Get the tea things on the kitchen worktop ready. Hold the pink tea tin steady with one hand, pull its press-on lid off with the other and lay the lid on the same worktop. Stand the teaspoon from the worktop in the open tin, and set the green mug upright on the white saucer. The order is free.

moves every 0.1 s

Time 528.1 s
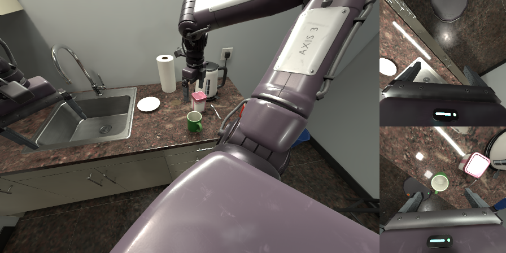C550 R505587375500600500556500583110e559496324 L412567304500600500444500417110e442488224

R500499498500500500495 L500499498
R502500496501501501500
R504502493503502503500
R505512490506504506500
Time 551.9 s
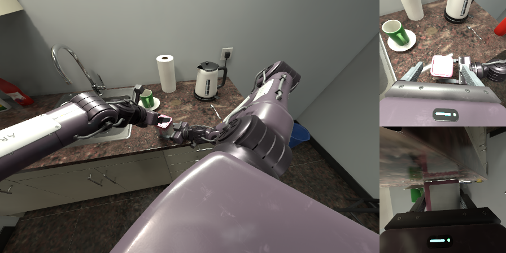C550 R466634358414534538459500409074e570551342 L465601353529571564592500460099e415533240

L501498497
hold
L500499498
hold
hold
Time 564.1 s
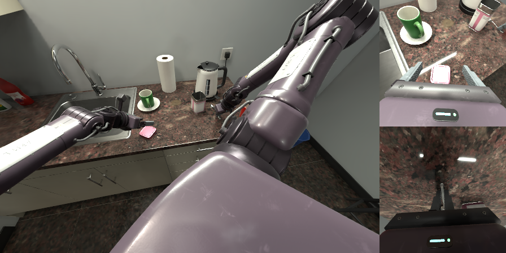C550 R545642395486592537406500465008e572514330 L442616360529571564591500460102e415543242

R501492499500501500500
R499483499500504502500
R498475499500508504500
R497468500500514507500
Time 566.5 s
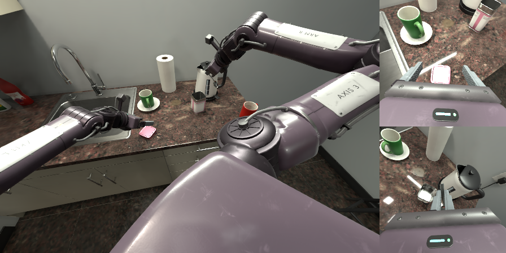C550 R523578408470572562556460573008e593527310 L442616360529571564591500460102e415543242

R477511510495523523500
R481514508495520521500
R486515506496516518500
R491512504497512513500
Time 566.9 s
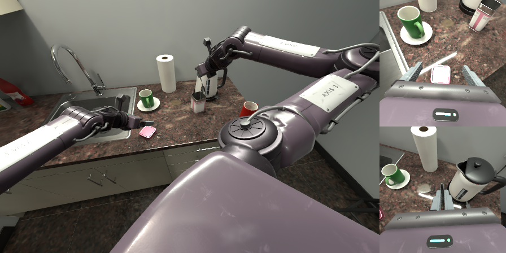C550 R513584413468567567586492549008e591533317 L442616360529571564591500460102e415543242

R495507501498507509500
R498503499499503504500
R500500498500501501500
hold
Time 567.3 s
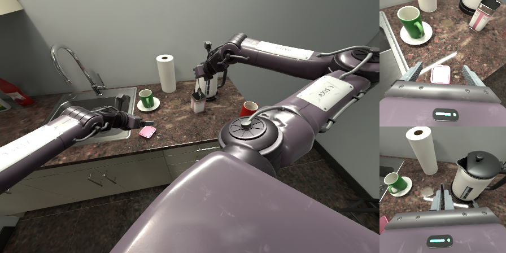C550 R511587414468566568590500543008e591534318 L442616360529571564591500460102e414543242

hold
R500504498
R501512497
R501522497501500501500
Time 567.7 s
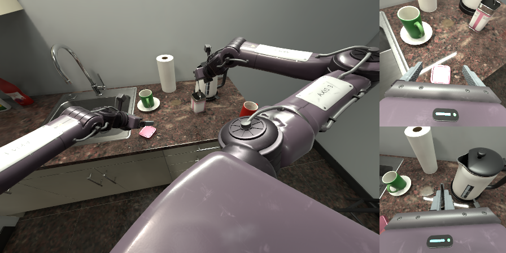C550 R511591414467566568590500543008e591534318 L442616360529571564591500460102e415543242

R502530496502500501500
R502535495502500501500
R501536495502500501500
R501534497
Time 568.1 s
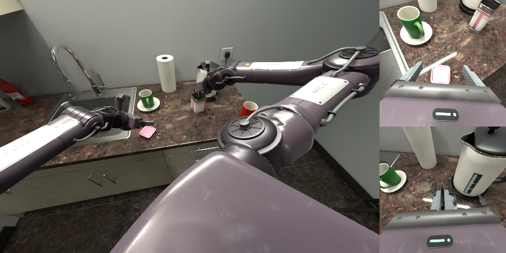C550 R512605413467564570590500543008e590534319 L442616360529571564591500460102e414543242

R501530498
R501523497
R500515498
R501508498
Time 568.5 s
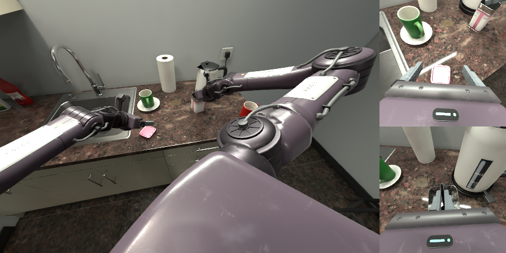C550 R512616413467563570590500543008e589535322 L442616360529571564591500460102e414543242

R500504498
hold
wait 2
R501500498500500500515
hold
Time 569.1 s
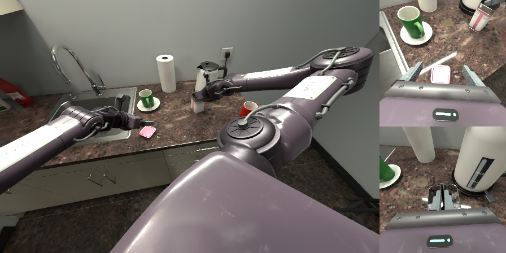C550 R512617413467563570590500543008e588535323 L442616360529571564591500460102e415543242

hold
hold
hold
hold
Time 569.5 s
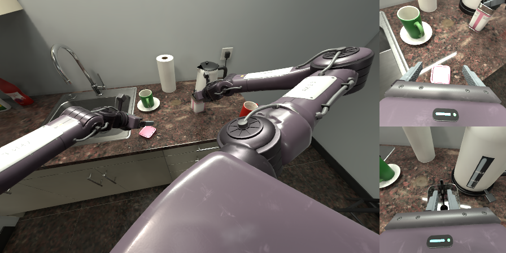C550 R512617413467563570590500543023e588535322 L442616360529571564591500460102e414543242

R500497498
R501494497
R502489494
R504483490
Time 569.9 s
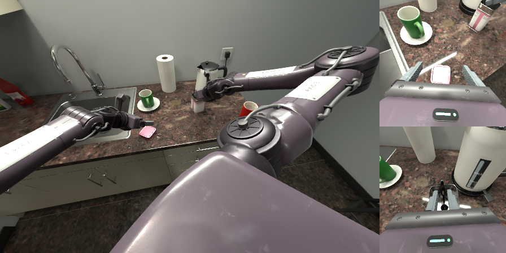C550 R512614411467563570590500543023e589534321 L442616360529571564591500460102e414543242

R507475487
R509467484
R513461484e512492474
R518457486e512493470
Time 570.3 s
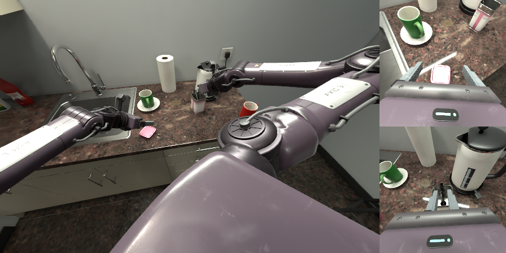C550 R517599405467563570590500543023e594531311 L442616360529571564591500460102e414543242

R522460489
R524468493
R522479496
R518490498
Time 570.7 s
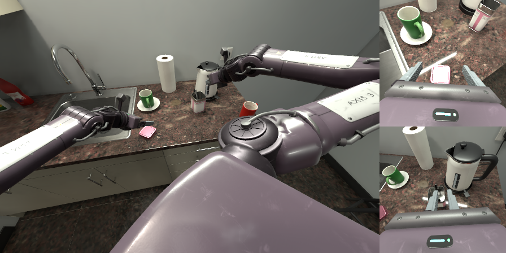C550 R527587403467563570590500543023e597527298 L442616360529571564591500460102e414543242

R511496498
hold
hold
hold
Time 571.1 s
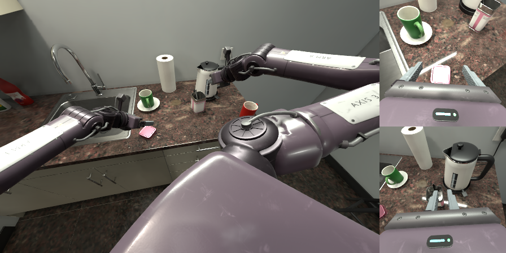C550 R529587403467563570590500543023e598527296 L442616360529571564591500460102e414543242

hold
hold
hold
hold
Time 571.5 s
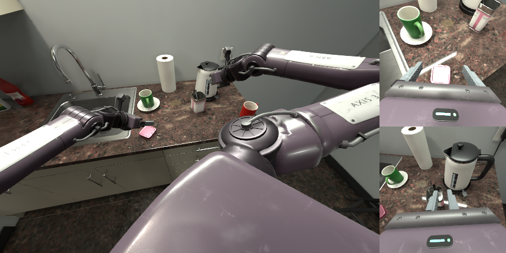C550 R529587403467563570590500543023e598527296 L442616360529571564591500460102e414543242

hold
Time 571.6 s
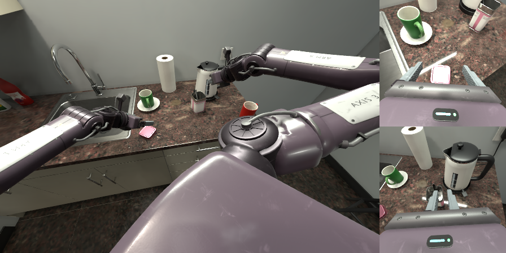C550 R529587403467563570590500543023e598527296 L442616360529571564591500460102e414543242

hold
hold
R501499498
hold
hold
hold
hold
R500499499
done
